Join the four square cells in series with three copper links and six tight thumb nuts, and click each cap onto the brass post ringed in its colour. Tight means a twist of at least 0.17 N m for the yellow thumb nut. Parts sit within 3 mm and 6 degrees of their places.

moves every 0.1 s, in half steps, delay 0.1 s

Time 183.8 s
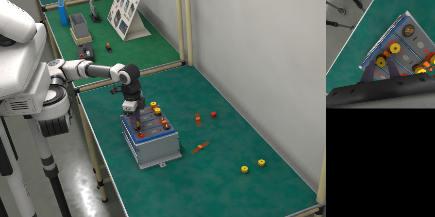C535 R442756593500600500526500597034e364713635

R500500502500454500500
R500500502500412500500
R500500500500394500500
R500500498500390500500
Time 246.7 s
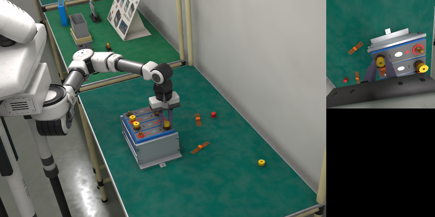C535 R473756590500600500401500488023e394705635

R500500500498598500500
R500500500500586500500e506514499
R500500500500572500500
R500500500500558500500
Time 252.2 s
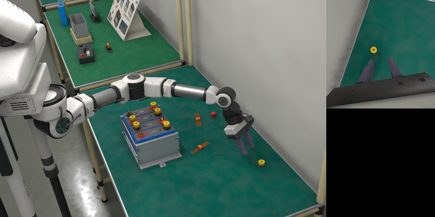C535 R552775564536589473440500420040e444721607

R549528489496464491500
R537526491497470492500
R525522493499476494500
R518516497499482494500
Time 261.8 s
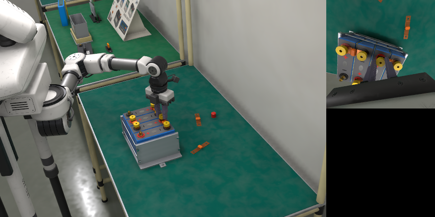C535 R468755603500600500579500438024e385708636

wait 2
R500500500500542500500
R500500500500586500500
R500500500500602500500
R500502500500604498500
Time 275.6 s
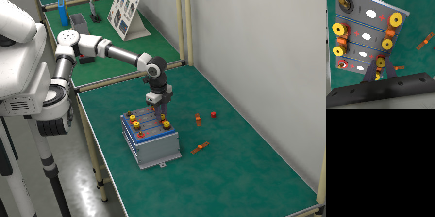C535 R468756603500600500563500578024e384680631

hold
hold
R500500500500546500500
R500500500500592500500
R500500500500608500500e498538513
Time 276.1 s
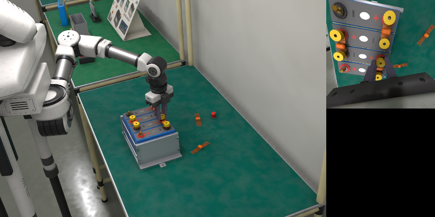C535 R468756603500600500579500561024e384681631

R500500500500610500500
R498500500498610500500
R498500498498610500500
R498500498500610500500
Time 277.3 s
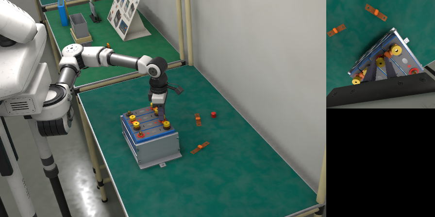C535 R468756602500600501477501403024e384698635

R496498501498610500500
R496498503500610500500
R496498503500610500500
R496498503500610500500
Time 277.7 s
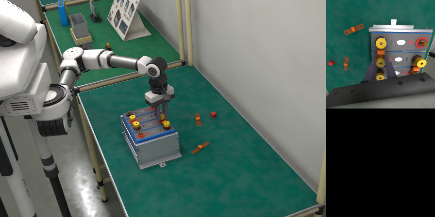C535 R468756602501600500408500460024e384703636

R498498502500610500500
R498498502500610500500
R498498502500610500500
R498498502500610500500
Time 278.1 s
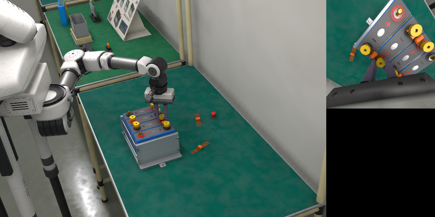C535 R468756602500600500408500540024e384705636

R498498502500610500500
R500498502500610498500
R500498502500610498500
R500498502498610498500e502516500
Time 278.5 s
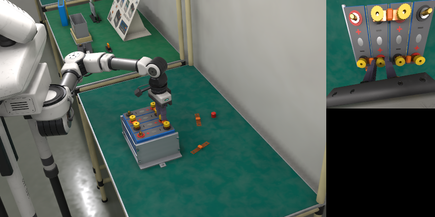C535 R468756602500600500458500591024e384707636

R500498502498602500510
R500498500500564500506
hold
hold
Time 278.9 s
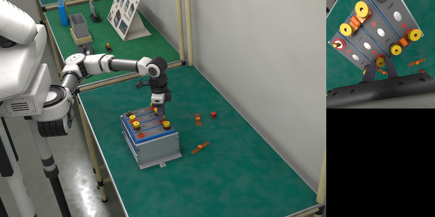C535 R468756603500600500515500599033e385709636

R500500500498492500500
R500500500500454500500
R500500500500414500500
R500500500500394500500
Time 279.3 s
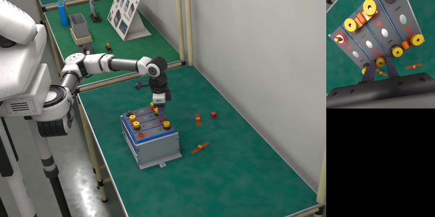C535 R468756603500600500493500600030e385709636

R500500500500390500500e496494501
R500500500500390500500
R500502500500390502500
R500502500500390502500
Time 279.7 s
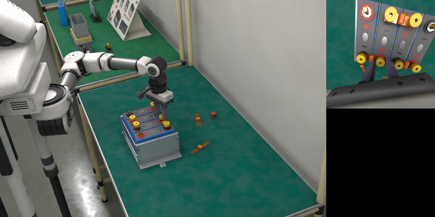C535 R468756603500600500422500563030e384707636

R500500500500390500500
R500498500500390500500
R500498500500390500500
R500500500502390502500e498492500
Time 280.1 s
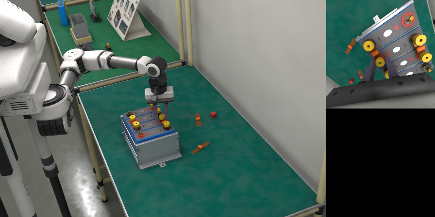C535 R468756603500600500401500485030e384703636

R500500500500390502500
R500500500500390500500
R500500502500390500500
R500500500500390500500
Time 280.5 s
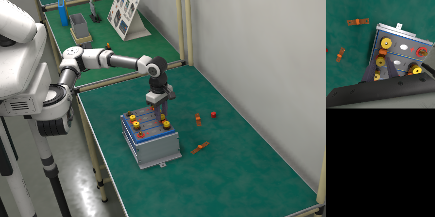C535 R468756603500600500443500418030e384701635

R500500500500390500500
R500500500502392502500
R500500500502392502500
R500500500500390500500
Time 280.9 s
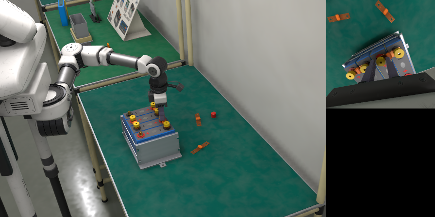C535 R468756603500600500521500402030e384696635

R500500500500390500500
R500500500500390500500e499482496
R500500500500390500500
R500500500500390500500
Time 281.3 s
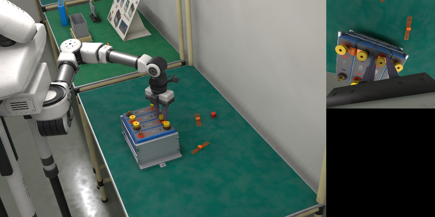C535 R468756603500600500591500459030e383691634

R498498500500390502500
R500498500500390502500e501476494
R500500500500390502500
R500500500502390500500
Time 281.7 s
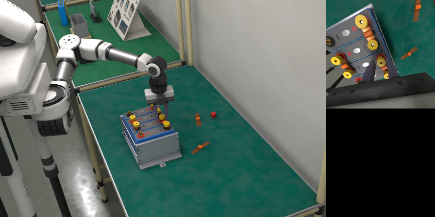C535 R468756603500600500592500539030e383685632

R500500500502398500500
R500500500500436500500
hold
R500500500500496500500
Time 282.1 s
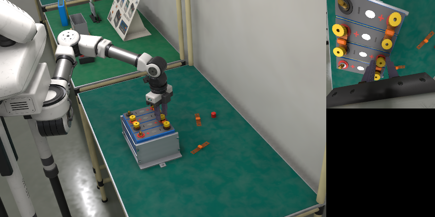C535 R468756603500600500563500577030e384681631

R500500500500500500483e500506502
Re500506502
hold
hold
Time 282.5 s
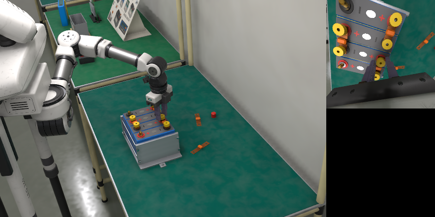C535 R468756603500600500563500578024e384681631

hold
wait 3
R500500500500546500500
R500500500500592500500
R500500500500608500500
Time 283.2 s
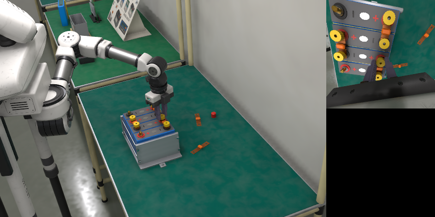C535 R468756603500600500579500561024e384682631

R500500500498608500500e498534511
R498500498498610500500
R498500498498610500500
R498500498498610500500
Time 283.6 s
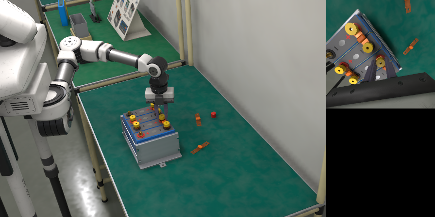C535 R468756603500600500597500474024e384690634

R498500498498610498500
R498500498498610498500
R496500499498610500500
R496500499498610500500
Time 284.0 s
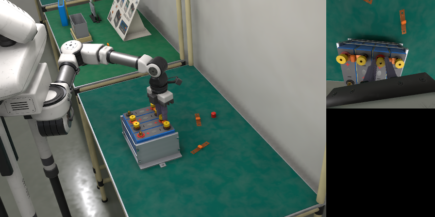C535 R468756603500600500556500417024e384694634

R496500499498610500500
R496500501498610500500
R496500501498610500500
R496500501498610500500e497526505
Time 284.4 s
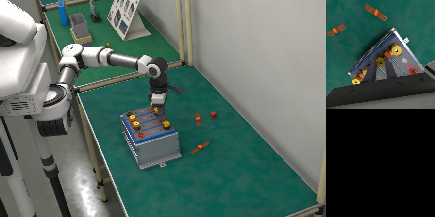C535 R468756602500600500467500406024e384699635

R496500501500610500500
R496500503500610500500
R496500503500610500500
R496498503500610500500
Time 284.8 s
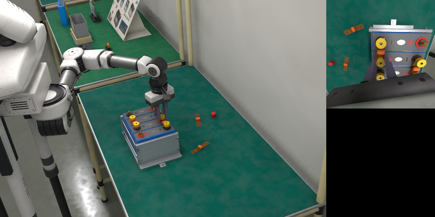C535 R468756602501600500413500451024e384702636

R496498503500610500500
R498498502500608500500
R498498502500608500500
R498498502500610500500
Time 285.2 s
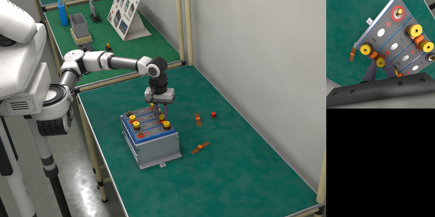C535 R468756602500600500405500530024e384705636

R498498502500610498500
R500498502500610498500e502516500
R500498502500610498500
R500498502500610498500
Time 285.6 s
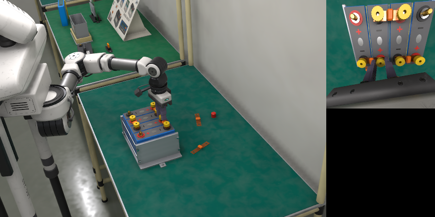C535 R468756602500600500457500590024e385707636

R500498502500602498510
R500498502500564500506
R500498500500524500500
hold
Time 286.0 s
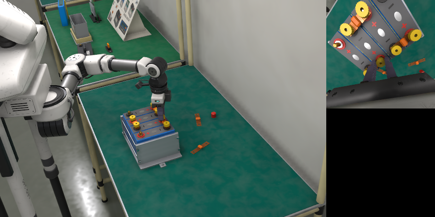C535 R468756603500600500515500599024e385709636

hold
hold
R500502500500492500500
R500500500500454500500
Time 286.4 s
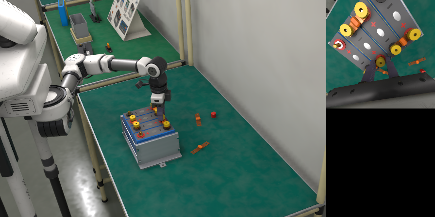C535 R468756603500600500515500599030e385709636

R500500500500414500500
R500500500500394500500
R500500500500390500500e498494500
R500500500500390500500
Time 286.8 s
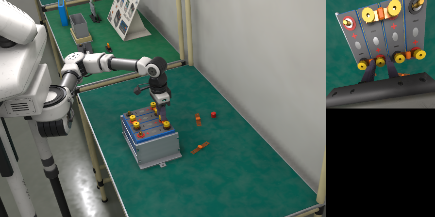C535 R468756603500600500454500589030e384708636

R500500500500390500500
R500500500500390502500
R500500500500390502500
R500500500500390500500
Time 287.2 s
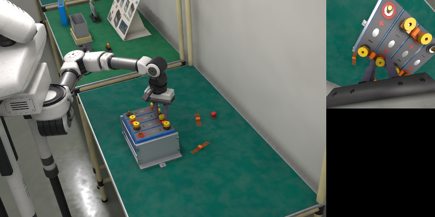C535 R468756603500600500404500526030e384705636

R500500500500390500500
R500500500500390500500
R500500500500390500500e498490498
R500500500500390500500
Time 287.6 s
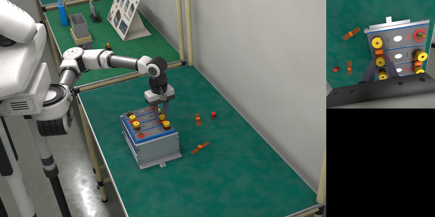C535 R468756603500600500415500447030e384702636

R500500500500390500500
R500498500500390500500
R500500500500390502500e500488500
R500500502500390502500
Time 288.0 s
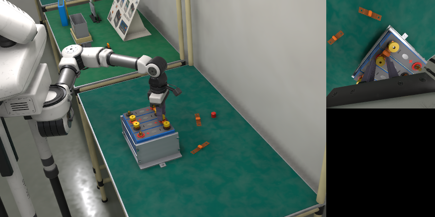C535 R468756603500600500491500400030e384698635

R500500500502390500500
R500500500502390500500
R500500500500390500500
R500500500500390500500
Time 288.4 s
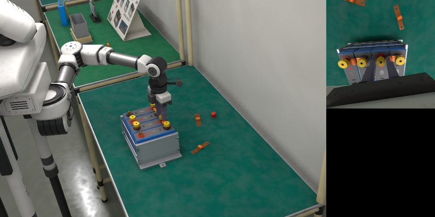C535 R468756603500600500559500419030e383695635

R500500500500390502500
R500500500500390502500
R500500500500392500500
R500500500500392500500e499480494
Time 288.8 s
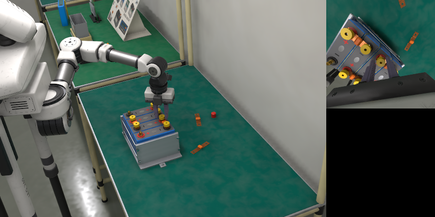C535 R468756603500600500600500499030e383688633

R498500500500390502500
R500498500500390502500
R500498500502398500500
R500500500500436500500
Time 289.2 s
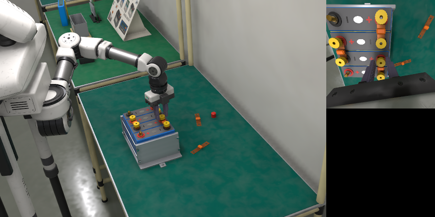C535 R468756603500600500577500564030e384684632

R500500500500476500500
hold
R500500500500500500483
hold
hold
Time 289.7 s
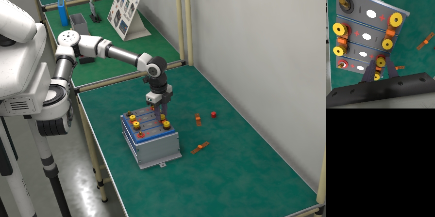C535 R468756603500600500563500578030e384681631

hold
hold
hold
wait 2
R500500500500544500500e499520506
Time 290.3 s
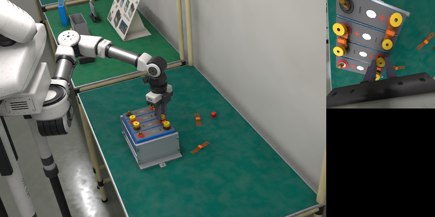C535 R468756603500600500563500578024e384682631

R500500500500586500500
R500500500500600500500
R500500498500602500500
R500500498498602498500
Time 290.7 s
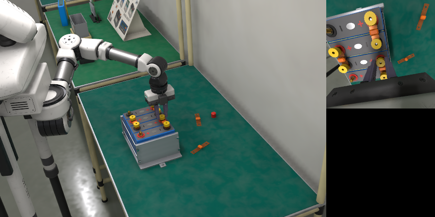C535 R468756603500600500598500520024e384687633

R498500498498602498500
R498500498500602500500
R498500498500602500500
R498500498498602500500e499528506
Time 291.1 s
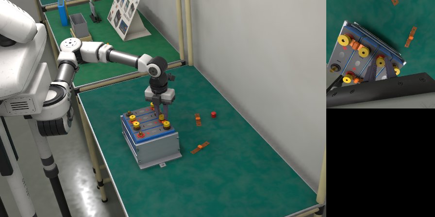C535 R468756603500600501585500447024e384692634

R496500499498602500500
R496500499498602500500
R496500499498602500500
R496500499498602500500
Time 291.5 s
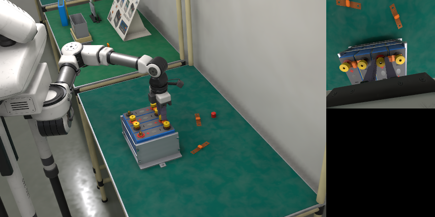C535 R468756603500600501524500403024e384696635

R496500501498602500500
R496500501498602500500
R496500501498602500500
R496500501500602502500
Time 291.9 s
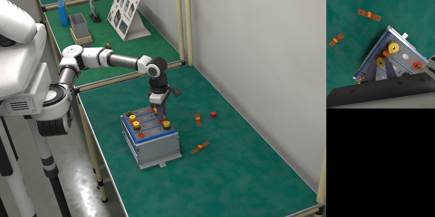C535 R468756602501600500459500409024e384699635

R496500503500602502500e502518502
R496500503500602500500
R496500503500602500500
R496500503500602500500
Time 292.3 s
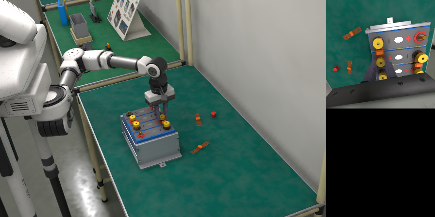C535 R468756602501600500407501463024e384703636

R498500502500602500500
R499500504500594500500
R498498502500584500500
R498500498500570500500
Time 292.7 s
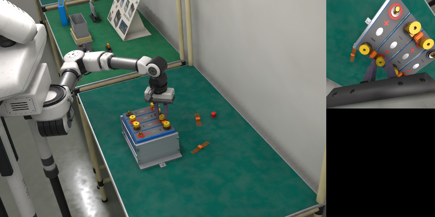C535 R468756603500600500405500532024e384705636

R498500498500558500500
R498500500500544500500
R498500500500530500500
R498500500500516502500
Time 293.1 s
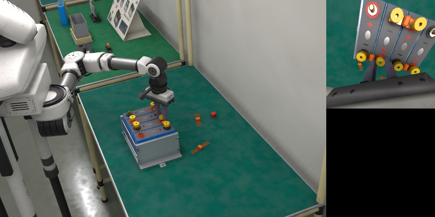C535 R468756603501600500425501566024e384707636

hold
hold
R498500500500512500500
R498500500500520500500
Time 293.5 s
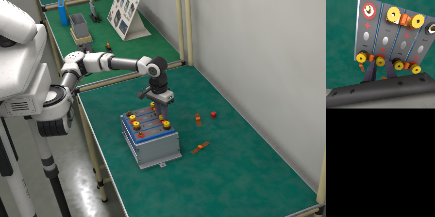C535 R468756603500600500427500568024e384707636

R498500500500522500500
R498500500500520500500
R498500500500512500500
hold
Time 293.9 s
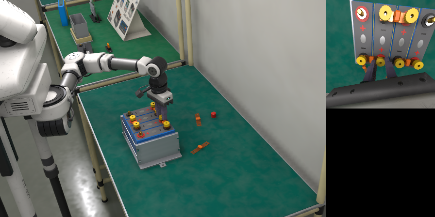C535 R468756602500600499438501578024e384707636

hold
R498500500502502500510
R498500500502502500506
R498500500500500502500
hold
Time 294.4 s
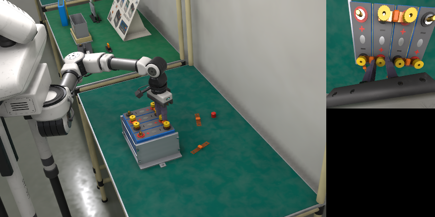C535 R468756603501600500439500579033e384707636

R502500500
hold
hold
hold
